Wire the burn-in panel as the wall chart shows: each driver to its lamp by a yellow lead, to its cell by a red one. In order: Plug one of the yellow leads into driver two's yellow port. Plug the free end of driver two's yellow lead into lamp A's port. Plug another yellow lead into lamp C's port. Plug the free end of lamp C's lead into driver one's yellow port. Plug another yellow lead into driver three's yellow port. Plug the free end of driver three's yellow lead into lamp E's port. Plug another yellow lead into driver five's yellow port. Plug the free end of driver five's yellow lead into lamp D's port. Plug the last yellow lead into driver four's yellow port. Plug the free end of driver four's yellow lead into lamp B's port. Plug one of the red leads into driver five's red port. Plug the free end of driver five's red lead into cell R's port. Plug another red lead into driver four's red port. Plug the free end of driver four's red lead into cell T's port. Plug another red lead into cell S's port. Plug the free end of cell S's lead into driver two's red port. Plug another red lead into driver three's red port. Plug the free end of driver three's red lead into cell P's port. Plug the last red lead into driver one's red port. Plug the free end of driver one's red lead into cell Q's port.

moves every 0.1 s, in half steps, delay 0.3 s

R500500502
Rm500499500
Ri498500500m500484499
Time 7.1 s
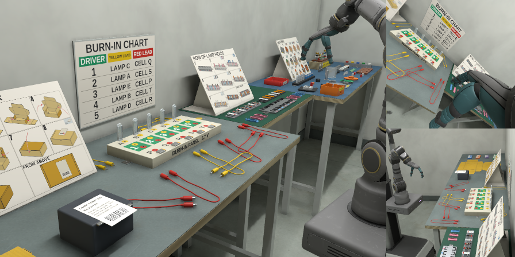C519 R602543561500600500428500569081t513490603i518589604m503590605e627526473

Ri496500500m500463488
Ri496500500m501452468
Ri497500500m502463463
Rm501483472
hold
Rm500498494
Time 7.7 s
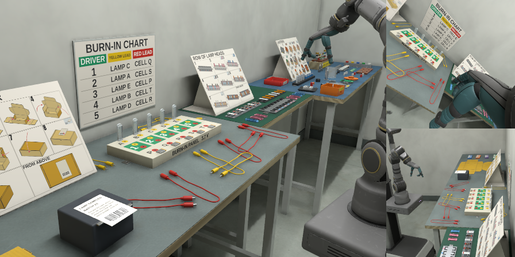C519 R602543561500600500428500569065t513490603i514589604m504546586e627526473

Rm500500496
R498496500
R498488500e500488500
R498474500e500474500
R500460502e500458500
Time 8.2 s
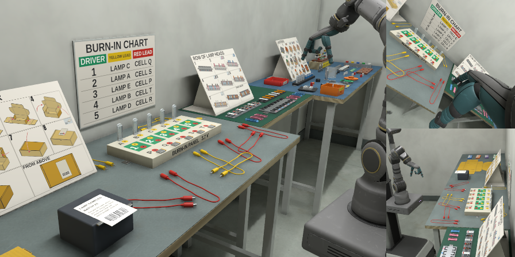C519 R602543561500600500428500569061t513489603i513589604m505536564e627526473

R500446502e500450502
R500436502e498448506
R500438502e498448506
R500444502e500448504
R500448502e500448500
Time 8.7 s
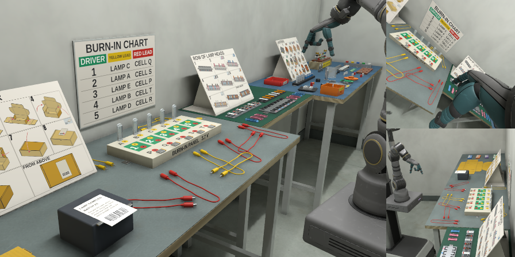C519 R602535561500600500428500569061t513489603i513589604m505537563e627521473

R500450502e500448498
R500450502e500448498
R498448500e500448500
R498446500e500448500
R500448500e500448500
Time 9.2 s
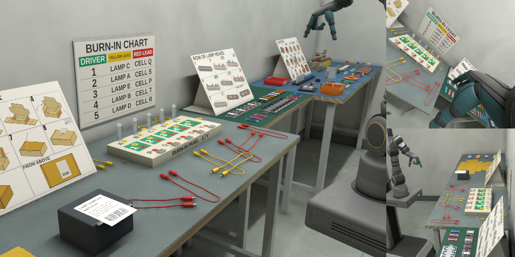C519 R602523561500600500428500569061t513489603i513589604m505537563e627509474

R500450502e500448500
R500450502e500448500
R500448502e500448500
R500450502e500448500
R500450502e500448500
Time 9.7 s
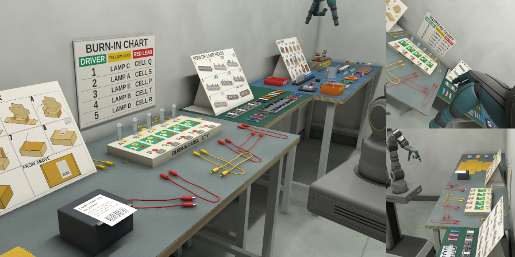C519 R602512560500600500428500569061t513489603i513589604m505537563e627498474

R498456502e502448498
R498464502e502452494
Re502468496
R500490502
hold
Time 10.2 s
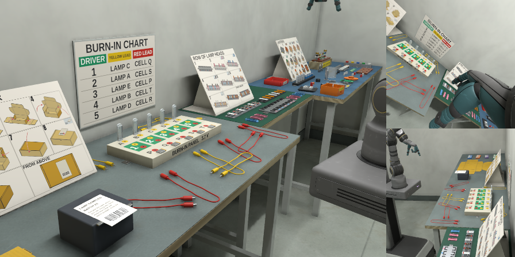C519 R602501561500600500428500569061t513489603i513589604m505537563e627487474

hold
hold
R500508500t500501500i500499500
R498522502t500506501i500494501
R494544504t500510499i499489497
R488564509t500512494i499485489
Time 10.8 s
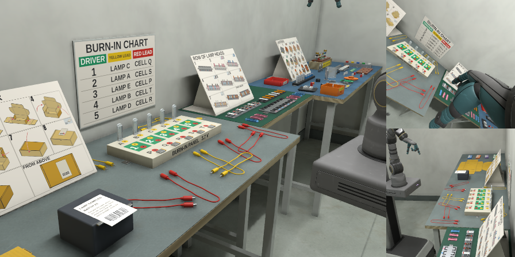C519 R602499561500600500428500569061t513489603i513589604m505537563e627483473

R477584513t500513488i500487487
R465598520t500511488i501490490
R449606527t500511492i501490496
R438610533t501511496i501490499
R430610539500504498500t501510499i501495500
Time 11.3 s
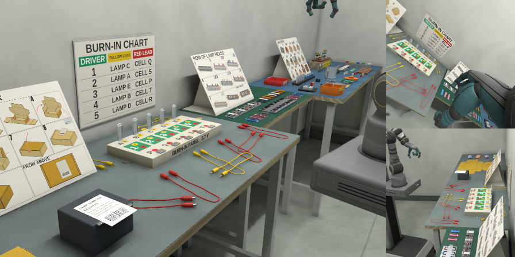C519 R601509562500600500428500569038t513504599i513571596m505537563e627483471

R426610540498508498500t501509499i501495500
R426610542496516496500t500501499i500498499
R426608542494522496500t500503498i501492497m501500498
R426608542496528494500t500497500i500497500m501500500
R424608542498530494500t500502501i500499501
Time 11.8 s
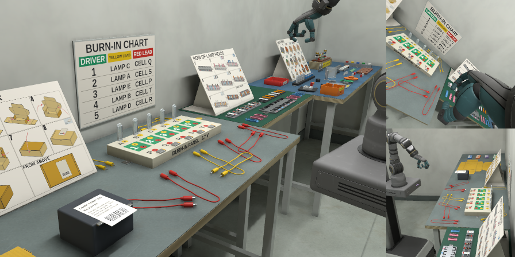C519 R588533568501600499429501571017t514519591i514560592m505537563e625483476

R424610542500530492500t500502500i500498500
R424608540502528494500t501510497i502491496m500500498
R426602540506524500500t500501500i500501500m499500500
R428594538510520506500t500499501
R440580535510512509500m500500501
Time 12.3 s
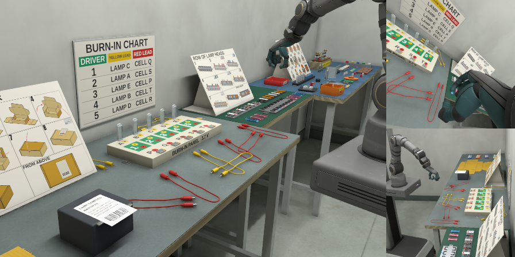C519 R572556577505600495444507583013t514521591i514556591m506537563e616487490

R449566529508506510500
R465544522504502508500
R477530513
R488514507
hold
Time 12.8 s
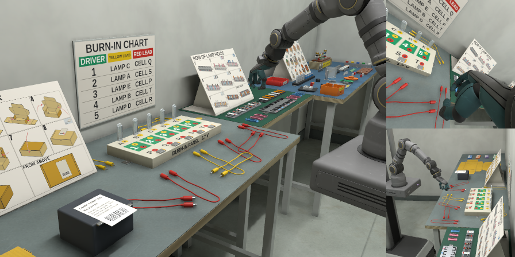C519 R558576584502600499455502589012t514522591i515556591m505537562e604495500

R498500502
hold
hold
hold
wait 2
B502501501
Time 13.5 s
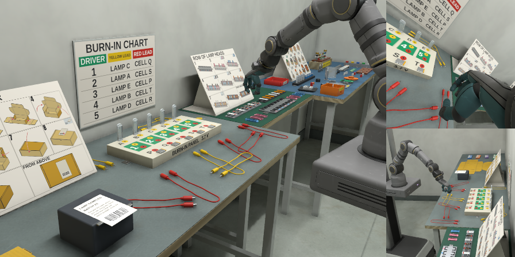C519 R555580586500600500455500589012t514522591i514557591m505537562e602498502

B509504503
B520508507
B531513512
B541517516
B549521518
B556524521
B561527523
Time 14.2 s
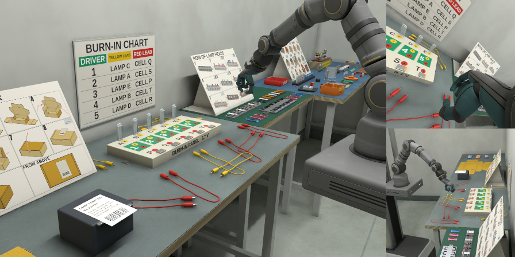C519 R546580587500600500453500588012t514522591i514556591m505537562e594498505

B565528524
B566528525
B565528525
B562527523
B558525521
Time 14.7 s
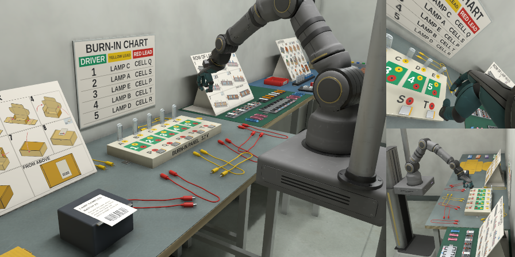C519 R507580590500600500447500585012t514522591i514557591m505537562e562498512

B552522519
B544518517
B534514513
B523510509
B512505505
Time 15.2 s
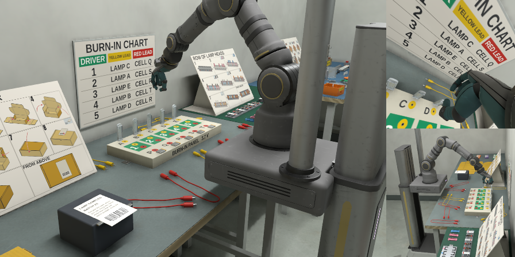C519 R465580591500600500440501580012t514522591i514557591m505537562e527498517

hold
hold
hold
hold
hold
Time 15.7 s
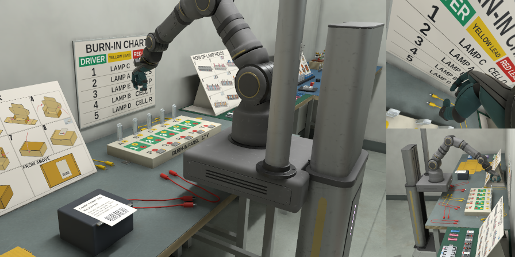C519 R451580590500600500438501579012t514522591i514557591m505537562e514498518

R500502500502502496500
R500504500504506492500
R498518506507512486500
R497534512511516479500
R497558526515520473500
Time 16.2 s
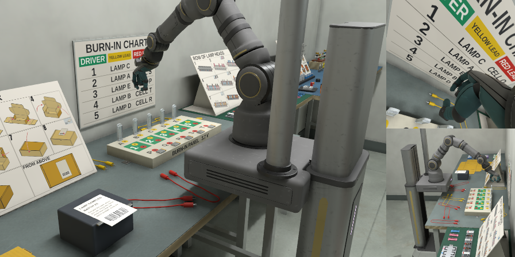C519 R451580590501600500438501579012t514522591i514557591m505537562e514498517

R498576540517522471500
R501592554517522469500
R501600560515522469500
R501600556512522467500
R498594544511522469500
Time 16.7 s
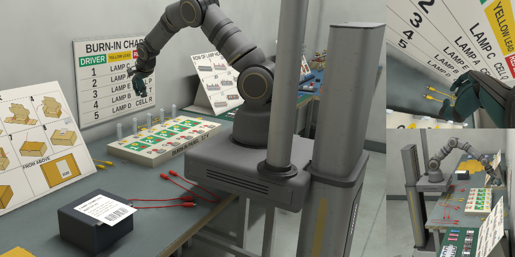C519 R452589594516599506448503586012t514522591i514557591m505537562e502506514

R499580528509516476500
R501566514507512484500
R502544506
R500530502
R500514502
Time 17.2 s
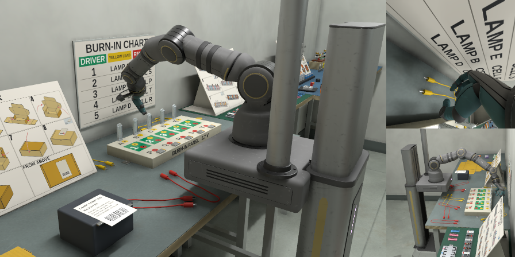C519 R452608605539591510464506593012t514522591i514557591m505537562e489532519

hold
hold
hold
R500506500
R500516500498502502500
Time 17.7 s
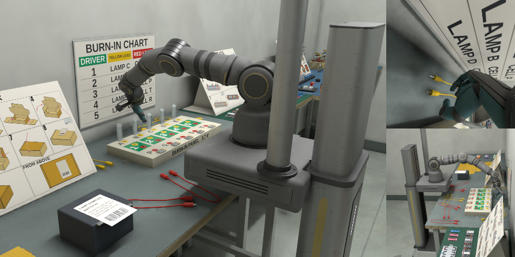C519 R452615605543590511466505594012t514522591i514557591m505537562e488539520

R498526500498502504500
R498530500498502506500
R500532500
R502532500
R500528500
R500524500
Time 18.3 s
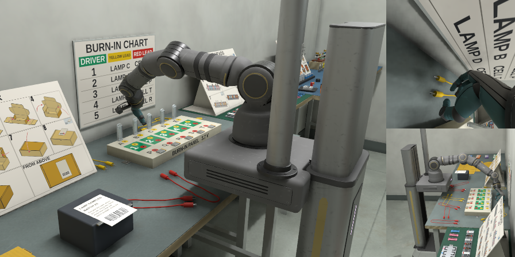C519 R452619605541591510467505594012t514522591i514557591m505537562e488541521

R500518500
R502512500
R500506500
hold
hold
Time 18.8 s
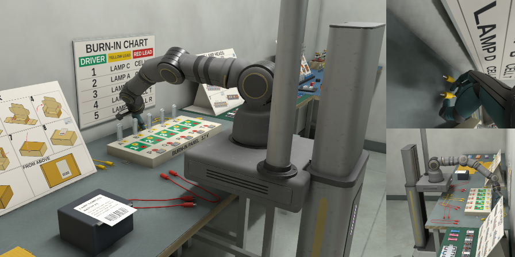C519 R452625605540591509467505594012t514522591i514557591m505537562e488545522

hold
Rt500505500i500496501
R500498500
Ri501495501
Ri501495500
Ri501495500
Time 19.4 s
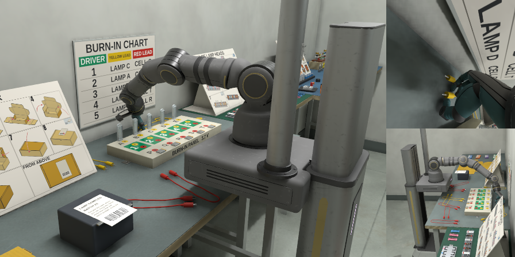C519 R452625605540591509467505594010t514524591i514555591m505537562e488545522

Rt500502500i500494500
Rt500500499i500498499
Rt501505496i501495496m500500498
Rt502509495i502492494m500500497
Rt501508496
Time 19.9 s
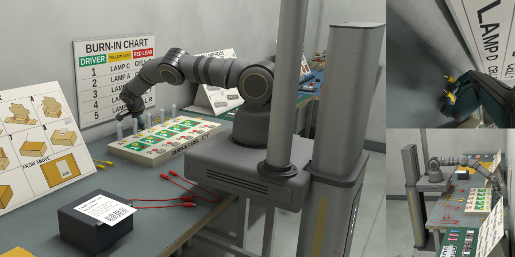C519 R452625605540591509467505594004t514527591i515549592m506537562e488545522

R500494502t500505499i501494498m500500497
R500488502t500503499i500495498m500500497
R500478502
R502470500m500500497
R502464500t500504499i501494498
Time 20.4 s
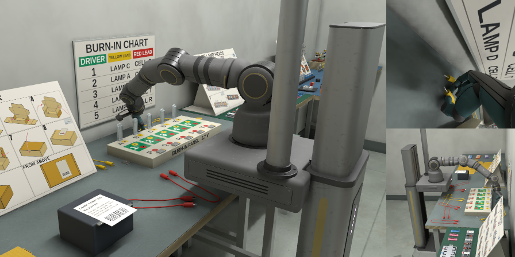C519 R452625605540591509467505594002t515528589i516548591m506537559e488545522

R502458500
R502462500m500500498
R500466500
R500476500
R500484500m500501498
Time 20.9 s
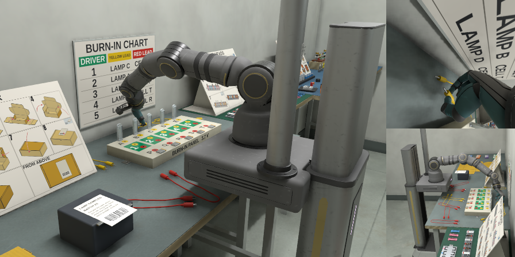C519 R452618605540591509467505594002t515528590i515548592m506537555e488541521

hold
hold
hold
hold
hold
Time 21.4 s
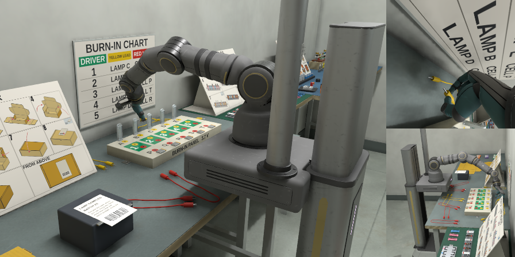C519 R452614605540591509467505594003t515528590i515548592m506538552e488537520

hold
hold
hold
R500476502
R500448502
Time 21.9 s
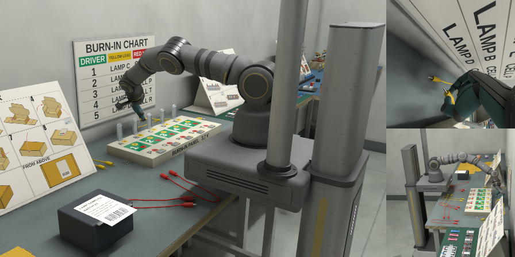C519 R452614605540591509467505594003t515528590i515548592m506538552e488537520

R500408500500498500500
R502382500500494498500
R502364500502488496500
R502360500502484492500i501494496
R500358498504482492500
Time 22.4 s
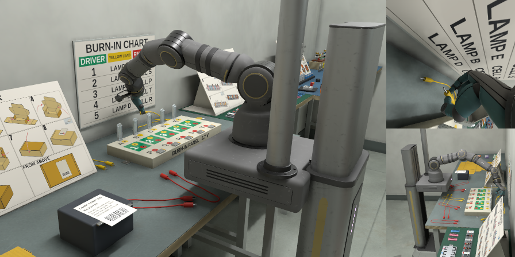C519 R452604605540591510466505594003t515528590i515548592m506538552e489533519

R500358498504480490500
R502360498506480492500
R502360500506478492500
R502360500506478492500
R502358500506478492500
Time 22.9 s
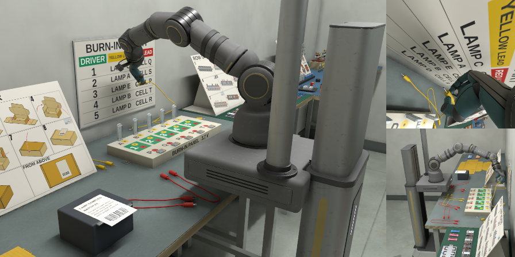C519 R452574605543589517455505589003t515528590i515547592m506538552e494517516

R502360500506480492500
R500360498506480492500
R498368492506480494500
R495376484506478494500
R491388472506478494500
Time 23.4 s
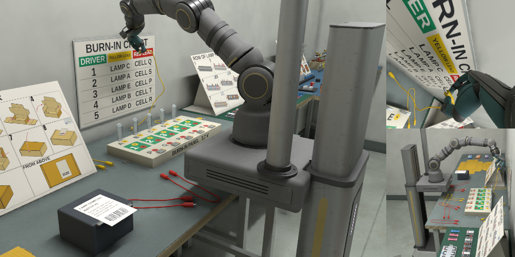C519 R452544605544585528441504581003t515528590i515547592m506538552e501507515

R486400463504478494500
R482412451504480496500
R479422441504480498500
R474434427506480498500
R468446417504478498500
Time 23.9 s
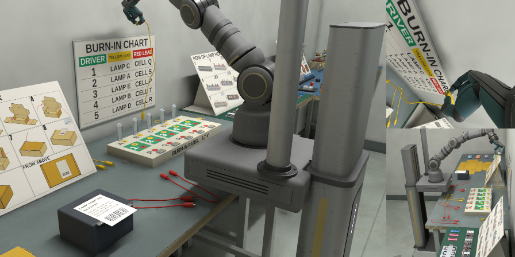C519 R450519600543582538429504570003t515528590i515547592m506538552e504505516

R463460408504478496500
R461470398504478498500
R458482386504480498500
R458490376502480500500
R460498370500480498500
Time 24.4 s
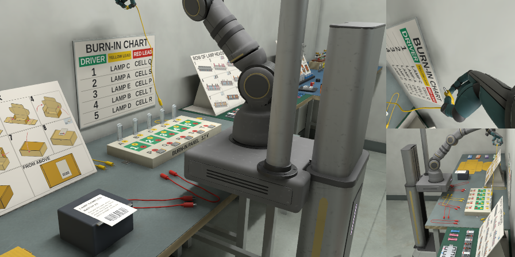C519 R443506584538580547419503558003t515528590i515547592m506538552e506499508

R466500370500480500500t500506498i502493495
R473500367500480500500t500507498i502492494
R479498367500480500500t500508498i502491494
R485498367500480500500t500509496i501490493
R492498368498480500500t501510496i502489493
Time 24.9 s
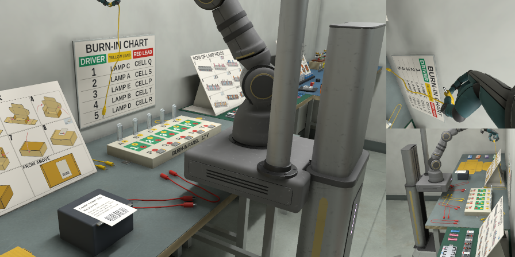C519 R434504557530578554411503546003t515528590i516547592m506538552e512492495

R495500366498480500500t501511495i500489492
R499500366498480500500i500488492
R499500366498480500500t501510496i502489493
R501498366498480500500i502488492
R502498368496480500500t501507498i502491495
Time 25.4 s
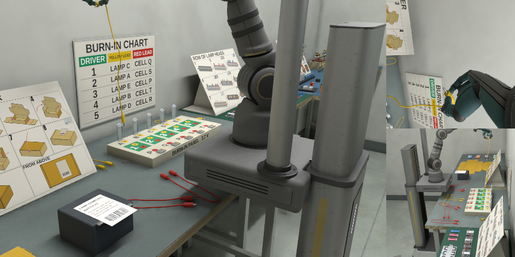C519 R431504528521578558405502532002t514528590i516547592m506538552e521488487

R497498366496480500500t501506498i501493495
R493500366496480500500t501505498
R487500366496480500500i500494496
R482500369496480500500
R478502373494480500500
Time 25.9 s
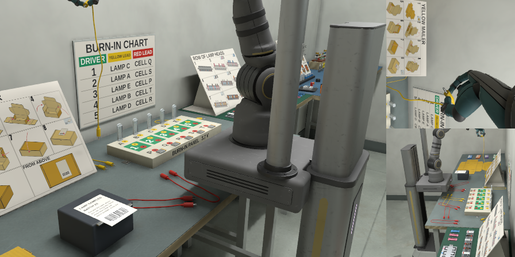C519 R431504499512579560401502517002t514528591i516547592m506538552e526486483

R474510383494480500500
R475520395494480502500e474522459
R476530411494480502500e482516467
R480540425494480500500
R483550441494480500500
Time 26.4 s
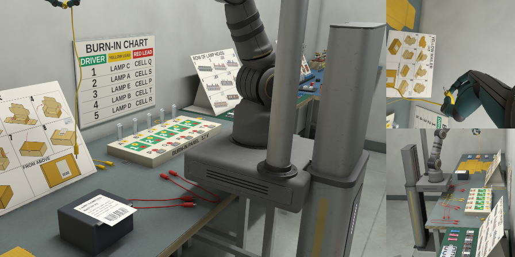C519 R426505470503581558400502502003t515528591i515547592m506538552e520489476

R488562455494480500500
R495574472494480500500
R501582486492480500500t500506498i502493496
R510590506492480498500t500507498i502492495
R515598521492480498500t500508497i502491494
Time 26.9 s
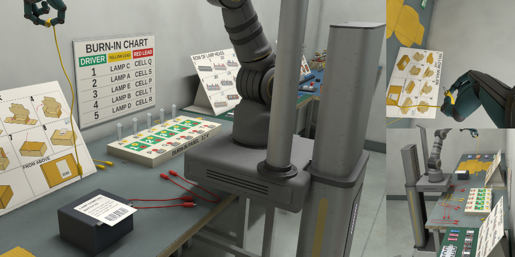C519 R422515455494583555401501487003t515528591i515547592m506538552e518492471

R522608539492480498500t500509496i501490493
R529614553492482498500t501510495i501489492
R533616562492482498500t501511495i500488492
R535616568492482498500
R537616570492480496500
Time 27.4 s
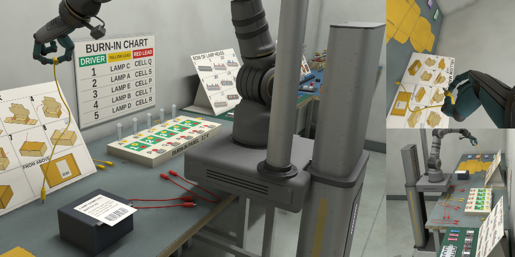C519 R424537458487586549404501472002t514528590i517547592m506538552e525487477

R538616572492480496500
R538614572492480496500i502489493
R535614570492482496500t501509496i502490494
R533616566492482496500t501511496i502489493
R531618561492482496500t501507497i502492495
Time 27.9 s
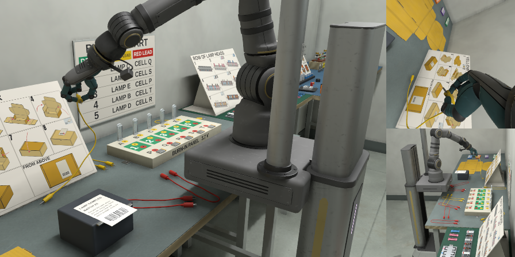C519 R432562472482589542409501459002t514528591i516547592m506538552e531485484

R531622555492480494500t501505498i502494496
R526622549492480496500i501494496
R522624545492480496500
R518626541492482496500
R516622533492482496500t500506498
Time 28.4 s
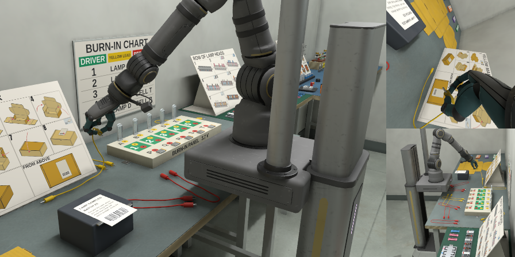C519 R438587484479592534415501447002t515528591i517547592m506538552e525487481

R513616525492482494500t500507497i501493495e399582479
R509600516494486496500t501509497i502492495
R504582510496490496500t501510496i502491494
R502556506t501508496i502492495
R502536504t500505498i500494497
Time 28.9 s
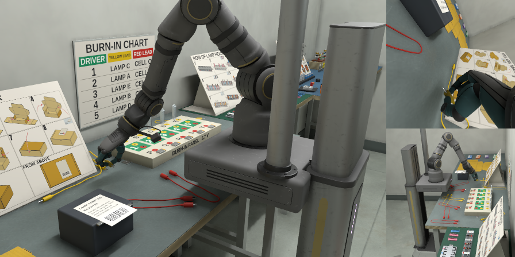C519 R442614491478594526424500435002t515528591i515547591m506538552e504500475

R502518502
hold
hold
hold
hold
